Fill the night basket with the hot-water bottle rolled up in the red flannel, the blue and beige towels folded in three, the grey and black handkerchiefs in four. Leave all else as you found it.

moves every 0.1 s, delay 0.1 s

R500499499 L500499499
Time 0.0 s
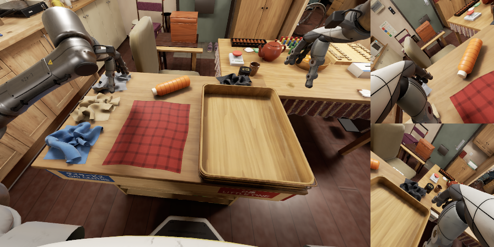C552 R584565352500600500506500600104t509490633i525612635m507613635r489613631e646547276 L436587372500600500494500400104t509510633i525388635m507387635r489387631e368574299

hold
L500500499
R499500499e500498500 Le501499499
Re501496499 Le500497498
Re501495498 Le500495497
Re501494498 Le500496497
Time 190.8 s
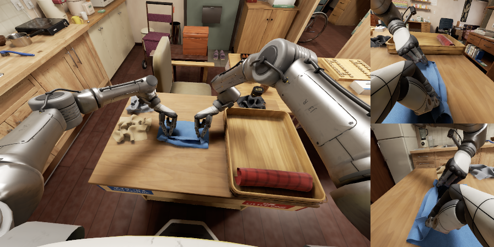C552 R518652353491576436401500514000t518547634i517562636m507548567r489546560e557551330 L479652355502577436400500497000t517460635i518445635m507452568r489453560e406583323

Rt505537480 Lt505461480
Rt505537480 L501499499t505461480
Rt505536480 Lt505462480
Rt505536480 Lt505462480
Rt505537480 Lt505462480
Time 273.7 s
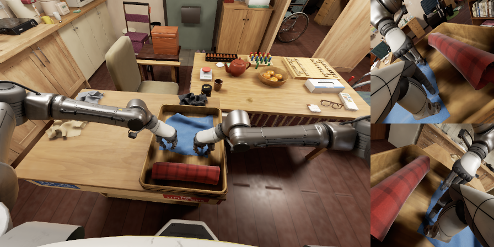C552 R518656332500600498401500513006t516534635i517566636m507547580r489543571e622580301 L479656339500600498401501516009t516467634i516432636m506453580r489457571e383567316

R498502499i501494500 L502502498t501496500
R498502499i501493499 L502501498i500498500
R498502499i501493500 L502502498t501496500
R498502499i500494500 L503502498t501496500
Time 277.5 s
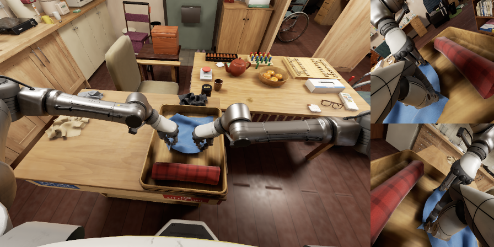C552 R516648334499600500401499514000t516537634i519551634m507549568r489547560e622577302 L481648339500600499401500513000t519450634i517436634m507451568r489453560e382563315

R502486502t505539481 L500486501501499500500t504467481
R503481503500501500500t505539481 L500481501t504467481
R504476504t505539481 L500476503500499500500t504467481
R505472506500501500500t505539481 L500472504500498500500t504467481
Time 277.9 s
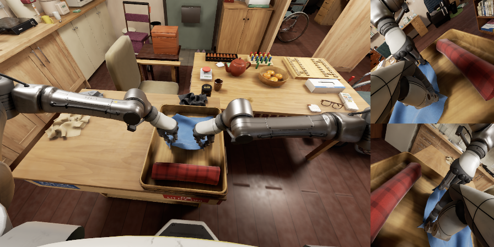C552 R517641335500600500401500515000t516537634i519551634m507549568r489547560e623571303 L481641340500600500401500512000t519450634i517436634m507451568r489453560e381558315

R505470507t505539481 L499470506500498500500t504467481
R504469508t505539481 L500470507500498500500t504467481e501479502
R504469510t505539481 L501470508500498500500t504467481
R504470511t505539481 L501470509500497500500t504467481
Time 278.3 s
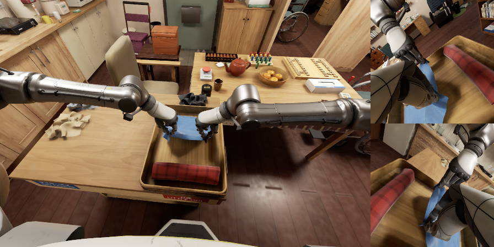C552 R519629339500600500401500516000t516537634i519551634m507549568r489547560e624561304 L481629343500600500400500509000t519450634i517436634m507451568r489453560e380549315

R504470513500499500500t505539481 L501470511t504467481
R504471513t505539481 L501471512500498501500t504467481
R503471513500498499500t505539481i507465477 L501471513500497501500t504467481
R503471513t505539481 L501471512t504467481
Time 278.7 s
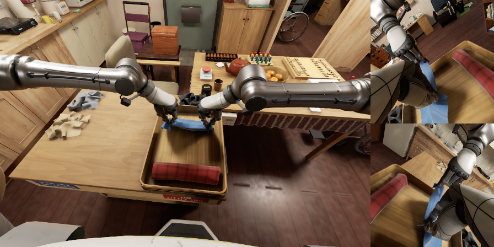C552 R521616345500600500401500515000t516537634i519551634m507549568r489547560e624551305 L481616348500600500400500505000t519450633i517436634m507451568r489453560e380543315

R503470513t505539481e496479504 L501470512500498500500t504467481e503495502
R504469511t505539481e497480503 L501469511t504467481e505484502
R503469509t505539481e497484502 L500469509500499500500t504467481
R503469509t505539481e495485503 L501468508t504467481
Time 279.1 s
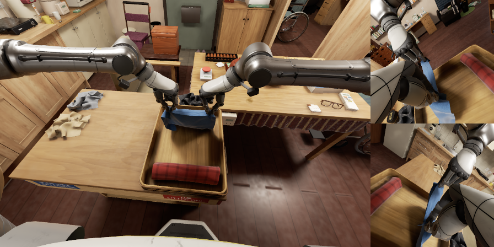C552 R522603350500600500401500514000t516537634i519551634m507549568r489547560e623543306 L482603354500600500400500503000t519450633i517436634m507451568r489453560e382536315

R503470508t505539481e496485502 L501470507500499500500t504467481
R502471507t505539481e496487502 L500471508t504467481
R502474506500501500500t505539481e496488502 L500473506t504467481
R502477505t505539481 L500478504t504467481
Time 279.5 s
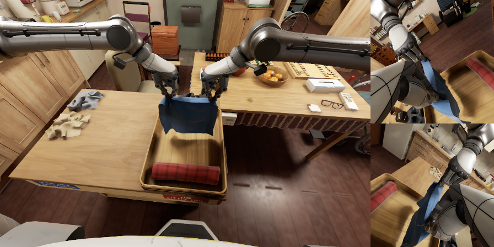C552 R522590354500600500401500514000t516537634i519551634m507549568r489547560e622536306 L483590357500600500400500502000t519450633i517436634m507451568r489453560e383531315

R502482503t505539481 L500482503t504467481
R501487501t505539481 L500487502500499501500t504467481
R501492500t505539481 L499492501t504467481
Rt505539481 Lt504467481
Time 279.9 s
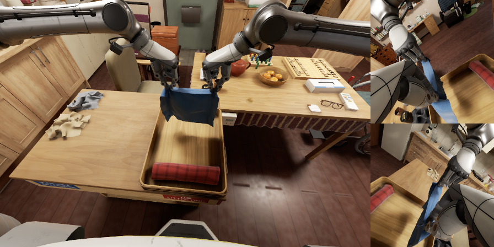C552 R522583356500600500401500514000t516537634i519551634m507549568r489547560e621534306 L483583359500600500400500501000t519450633i517436634m507451568r489453560e384528315

Rt505539481 Lt504467481
Rt505539481 Lt504467481
Rt505539481 Lt504467481
Rt505539481 Lt504467481
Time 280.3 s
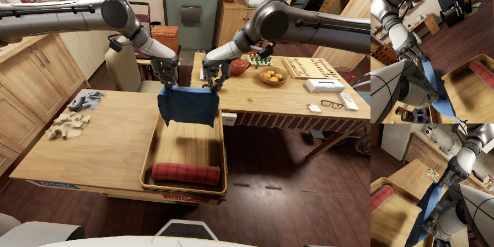C552 R522583356500600500401500514000t516537634i519551634m507549568r489547560e621534306 L483583359500600500400500501000t519450633i517436634m507451568r489453560e384528315

Rt505539481 Lt504467481
Rt505539481 Lt504467481
Rt505539481 Lt504467481
Rt505539481 Lt504467481
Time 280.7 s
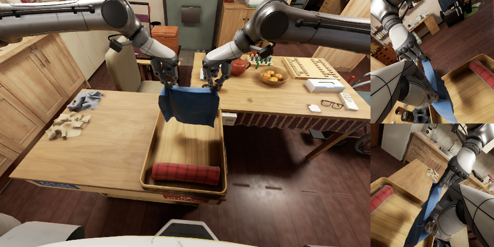C552 R522583356500600500401500514000t516537634i519551634m507549568r489547560e621534306 L483583359500600500400500501000t519450633i517436634m507451568r489453560e384528315

Rt505539481 Lt504467481
Rt505539481 Lt504467481
Rt505539481 Lt504467481
Rt505539481 Lt504467481
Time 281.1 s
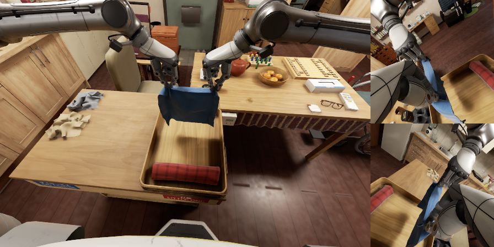C552 R522583356500600500401500514000t516537634i519551634m507549568r489547560e621534306 L483583359500600500400500501000t519450633i517436634m507451568r489453560e384528315

Rt505539481 Lt504467481
Rt505539481 Lt504467481
Rt505539481 Lt504467481
Rt505539481 Lt504467481
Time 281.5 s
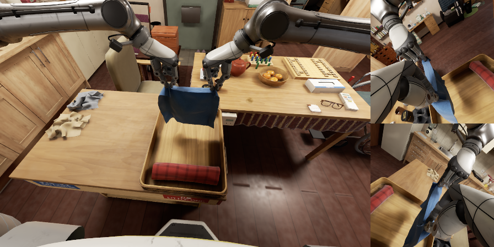C552 R522583356500600500401500514000t516537634i519551634m507549568r489547560e621534306 L483583359500600500400500501000t519450633i517436634m507451568r489453560e384528315

Rt505539481 Lt504467481
Rt505539481 Lt504467481
Rt505539481 Lt504467481
Rt505539481 Lt504467481
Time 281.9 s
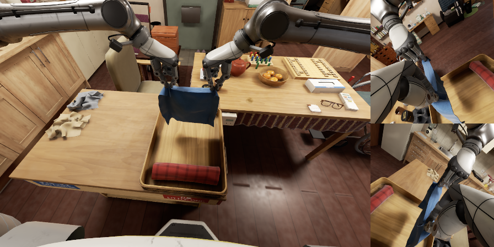C552 R522583356500600500401500514000t516537634i519551634m507549568r489547560e621534306 L483583359500600500400500501000t519450633i517436634m507451568r489453560e384528315

Rt505539481 Lt504467481
Rt505539481 Lt504467481
Rt505539481 Lt504467481
Rt505539481 Lt504467481
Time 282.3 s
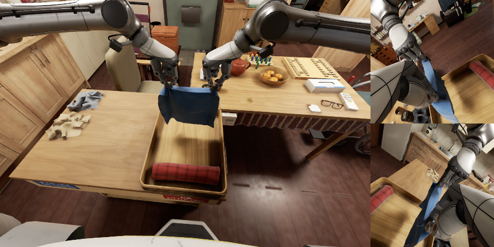C552 R522583356500600500401500514000t516537634i519551634m507549568r489547560e621534306 L483583359500600500400500501000t519450633i517436634m507451568r489453560e384528315

Rt505539481 Lt504467481
Rt505539481 Lt504467481
Rt505539481 Lt504467481
Rt505539481 Lt504467481
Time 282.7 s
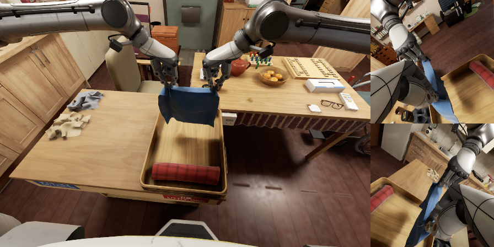C552 R522583356500600500401500514000t516537634i519551634m507549568r489547560e621534306 L483583359500600500400500501000t519450633i517436634m507451568r489453560e384528315

Rt505539481 Lt504467481
Rt505539481 Lt504467481
Rt505539481 Lt504467481
Rt505539481 Lt504467481
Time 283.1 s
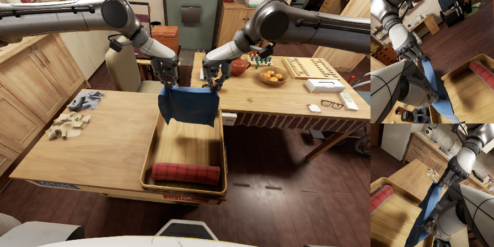C552 R522583356500600500401500514000t516537634i519551634m507549568r489547560e621534306 L483583359500600500400500501000t519450633i517436634m507451568r489453560e384528315

Rt505539481 Lt504467481
Rt505539481 Lt504467481
Rt505539481 Lt504467481
Rt505539481 Lt504467481
Rt505539481 Lt504467481
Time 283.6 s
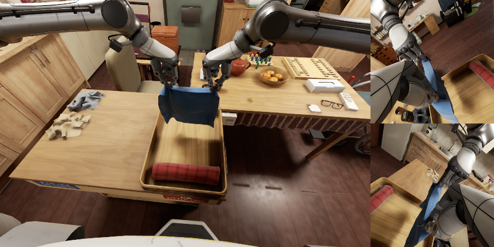C552 R522583356500600500401500514000t516537634i519551634m507549568r489547560e621534306 L483583359500600500400500501000t519450633i517436634m507451568r489453560e384528315

Rt505539481 Lt504467481
Rt505539481 Lt504467481
Rt505539481 Lt504467481
Rt505539481 Lt504467481
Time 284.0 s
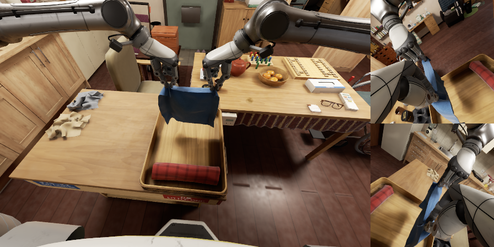C552 R522583356500600500401500514000t516537634i519551634m507549568r489547560e621534306 L483583359500600500400500501000t519450633i517436634m507451568r489453560e384528315

R501501500t505539481 L500501500t504467481
R501501503500501499500t505539481 L500501503t504467481
R502502505t505539481 L500502505t504467481
R502503508t505539481 L500503508t504467481
R501504510t505539481 L500504510t504467481
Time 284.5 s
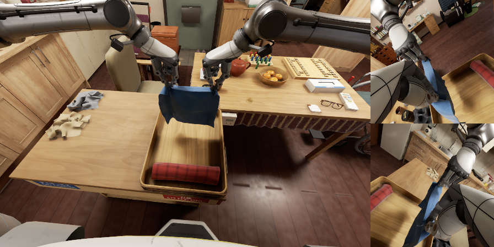C552 R523583358500600500401500515000t516537634i519551634m507549568r489547560e620534307 L483583362500600500400500501000t519450633i517436634m507451568r489453560e385529316

R501506511t505539481 L500505512t504467481
R502507512t505539481 L500506513t504467481
R502509513t505539481 L501508512t504467481
R502510512t505539481 L501510511501500500500t504467481
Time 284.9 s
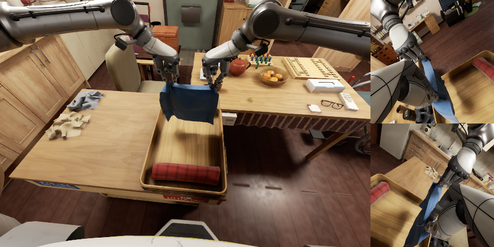C552 R523586364500600500401500515000t516537634i519551634m507549568r489547560e618537310 L483586367500600500400500501000t519450633i517436634m507451568r489453560e388532319

R502511510500501500500t505539481 L500511510t504467481
R502513509t505539481 L500512509t504467481
R501514507t505539481 L500513508t504467481
R501515506t505539481 L500515506t504467481e506508505
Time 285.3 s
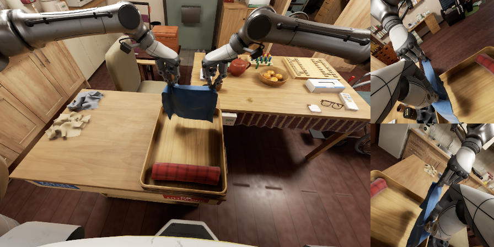C552 R523591368500600499401500516000t516537634i519551634m507549568r489547560e616540311 L484591371500600500400500501000t519450633i517436634m507451568r489453560e390535321

R502515504t505539481e496507504 L499516504t504467481e505507504
R501516500t505539481 L499515501t504467481
R500515496t505539481 L499515496t504467481
R500514492t505539481 L499514492t504467481
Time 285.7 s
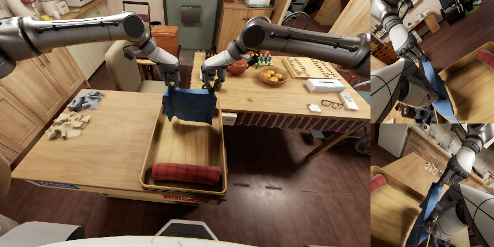C552 R523597369500600499401500516000t516537634i519551634m507549568r489547560e616542312 L484597372500600500400500501000t519450633i517436634m507451568r489453560e390537321

R501513489t505539481 L498513489t504467481
R500512487t505539481 L498512488t504467481
R500511486t505539481 L499511487t504467481
R500510486t505539481 L498510486t504467481
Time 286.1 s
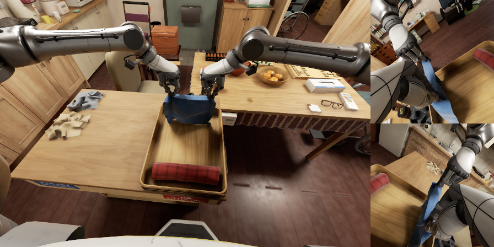C552 R523602364500600500401500516000t516537634i519551634m507549568r489547560e618545310 L483602368500600501400500501000t519450633i517436634m507451568r489453560e388539320

R500509485t505539481 L498509485t504467481
R500509484t505539481 L498508485t504467481
R500508484t505539481 L498508484t504467481
R500507484t505539481 L499507484t504467481e496499497
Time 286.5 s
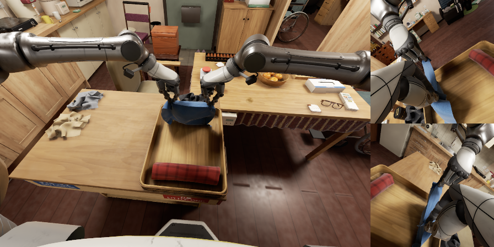C552 R523605359500600500401500516000t516537634i519551634m507549568r489547560e620546308 L483605362500600501400500501000t519450633i517436634m507451568r489453560e385540318

R500507484t505539481 L499507484t504467481
R500508484t505539481 L498507484t504467481
R500508484t505539481e502501498 L498507484t504467481
R499507485t505539481 L498507485t504467481
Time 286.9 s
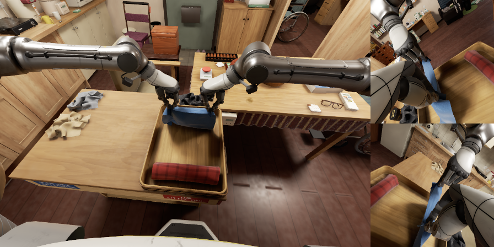C552 R522608352500600500401500516000t516537634i519551634m507549568r489547560e622547307 L483608356500600501400500501000t519450633i517436634m507451568r489453560e383539316

R499506485t505539481 L498507485t504467481
R500505485t505539481 L498506486t504467481
R500505487t505539481 L499505488t504467481
R500505490t505539481 L499504490t504467481
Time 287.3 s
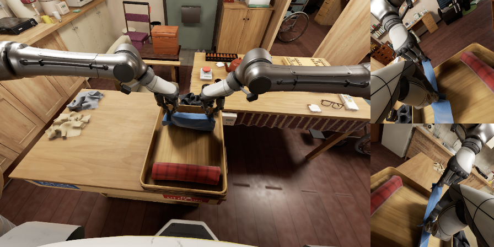C552 R522610347500600500401500516000t516537634i519551634m507549568r489547560e624547305 L482610351500600501400500501000t519450633i517436634m507451568r489453560e381540315

R501504492t505539481 L499503492t504467481
R501502494t505539481 L499502494t504467481
R500501496t505539481 Lt504467481
Rt505539481 Lt504467481
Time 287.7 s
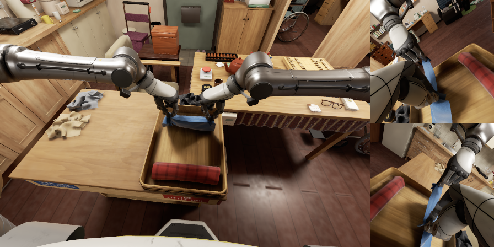C552 R522611345500600500401500516000t516537634i519551634m507549568r489547560e625548305 L482611349500600501400500501000t519450633i517436634m507451568r489453560e380540314

Rt505539481 Lt504467481
Rt505539481 Lt504467481
R501501498t505539481 Lt504467481
Rt505539481 Lt504467481
Rt505539481 L500501497t504467481
R500501496t505539481 L499501495500501500500t504467481
R500501492t505539481 L499501493t504467481
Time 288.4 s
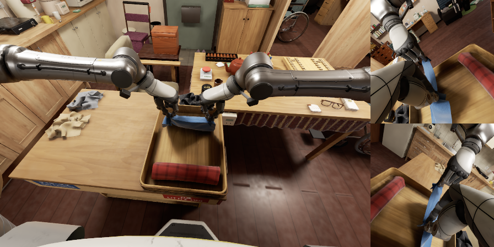C552 R522611345500600500401500516000t516537634i519551634m507549568r489547560e625548304 L482611348500600500400500501000t519450633i517436634m507451568r489453560e380541314

R500501490t505539481 L499501490500501500500t504467481
R500501488t505539481 L498501487t504467481
R500501485t505539481 L498501486500502500500t504467481
R500501484500499500500t505539481 L498501484t504467481
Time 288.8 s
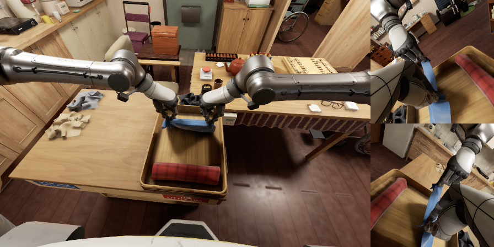C552 R521611340500600500401500516000t516537634i519551634m507549568r489547560e626549303 L482611343500600500400500503000t519450633i517436634m507451568r489453560e378541313

R499501483t505539481 L498501484500502501500t504467481
R499501484t505539481 L499501484499502501500t504467481
R500502484t505539481 L499501484499502500500t504467481e497498498
R500502485t505539481 L498501485500502500500t504467481
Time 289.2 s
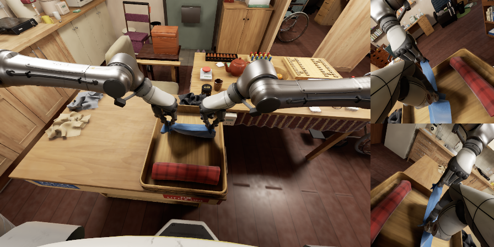C552 R521612334500600500401500515000t516537634i519551634m507549568r489547560e628550302 L482612337500600500400500506000t519450633i517436634m507451568r489453560e377541311

R499501487t505539481 L498501488500502500500t504467481
R499501489t505539481 L498501490t504467481
R500501492t505539481 L499501492t504467481
R501501494t505539481 L499501494500501500500t504467481
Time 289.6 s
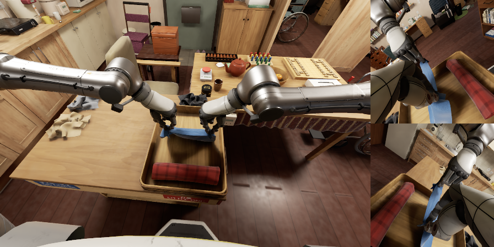C552 R521613330500600500401500515000t516537634i519551634m507549568r489547560e629551301 L481613333500600500400500508000t519450633i517436634m507451568r489453560e376541310

Rt505539481 Lt504467481
Rt505539481 Lt504467481
Rt505539481 L500500498t504467481
Rt505539481 Lt504467481
Rt505539481 Lt504467481
Rt505539481 Lt504467481
R500500500t505539481 L499500500t504467481
R500498502t505539481 L499498502t504467481
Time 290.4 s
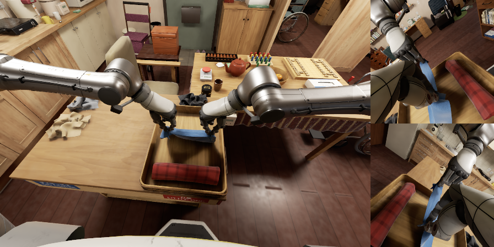C552 R521613330500600500401500515000t516537634i519551634m507549568r489547560e629551301 L481613333500600500400500508000t519450633i517436634m507451568r489453560e375541310

R500496505t505539481 L500496506t504467481
R501494509t505539481 L500494509t504467481
R500492512t505539481 L500493511t504467481
R500490514t505539481 L499491514500501501500t504467481
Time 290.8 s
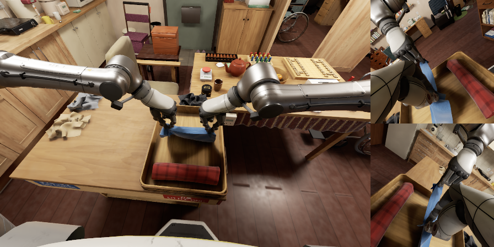C552 R521611333500600500401500515000t516537634i519551634m507549568r489547560e627549302 L481611336500600500400500508000t519450633i517436634m507451568r489453560e376540311

R499490515t505539481 L499490516t504467481
R499489517501499500500t505539481 L499490517t504467481
R499488517t505539481 L498491516500501500500t504467481
R498488516t505539481 L499490516t504467481
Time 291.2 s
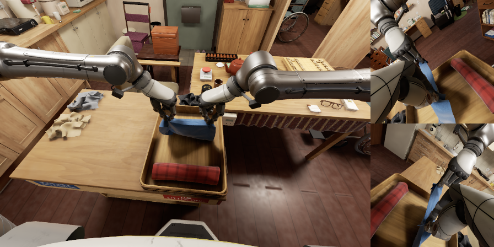C552 R520606341500600500401500514000t516537634i519551634m507549568r489547560e625546304 L481607344500600499400500509000t519450633i517436634m507451568r489453560e378538313

R498488516t505539481 L498490516501501500500t504467481
R498488516t505539481 L498490516501501500500t504467481e507496505
R498488516t505539481 L498490516500502501500t504467481
R497488516t505539481e490492508 L497490516t504467481
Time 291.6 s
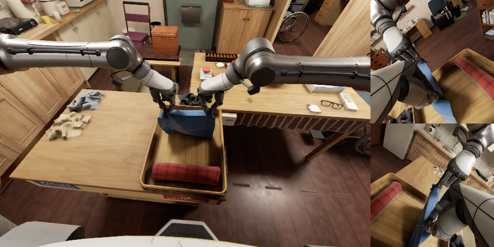C552 R519601348500600500401500514000t516537634i519551634m507549568r489547560e622543307 L480602351500600500401500511000t519450633i517436634m507451568r489453560e381536314

R497487515t505539481 L497490516500501500500t504467481
R496487515t505539481 L496491515501502500500t504467481
R496487515t505539481 L496491515501502500500t504467481
R495487515t505539481 L496492515500502500500t504467481
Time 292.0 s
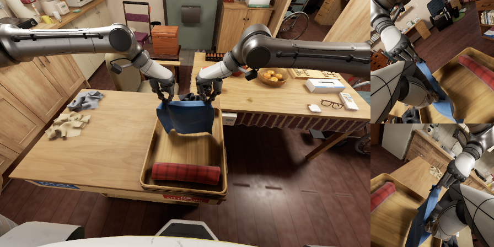C552 R517595355500600500401500514000t516537634i519551634m507549568r489547560e618540310 L478598358500600500401500514000t519450633i517436634m507451568r489453560e383536316

R495486515t505539481 L496492515t504467481
R495486514t505539481 L495493514500502501500t504467481
R495486513t505539481 L495494513t504467481
R494487512t505539481 L495494513501502500500t504467481
